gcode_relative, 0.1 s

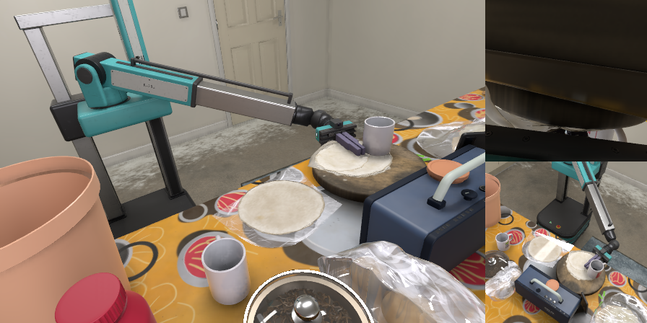R 793 608 800, 97 -26 -1, 26 97 0, 4. Camera 1330 -21 1246, -79 35 -50, 47 87 -12

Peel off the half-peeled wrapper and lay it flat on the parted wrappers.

G91 G1 X-0.7 Y-1.8 Z5.0 A0.0 B0.0 C0.0 S6.0
